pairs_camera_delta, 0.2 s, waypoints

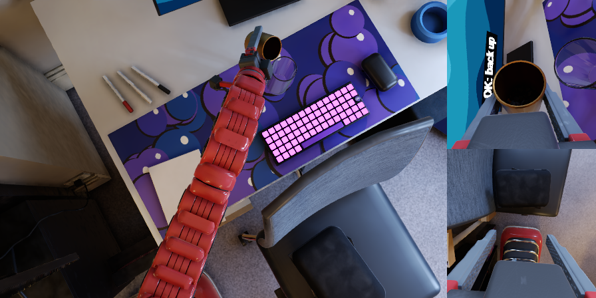R 274 363 830, 1 12 99, 49 87 -11, 80. L 94 -257 1002, 23 -72 65, 32 69 65, 58. Camera 1887, -1 -12 -99

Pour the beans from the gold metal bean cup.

R: position x=+0 y=+0 z=+0 | L: position x=+3 y=+0 z=+4 rotation rx=+0.9 ry=-1.1 rz=-0.4 grip=-10
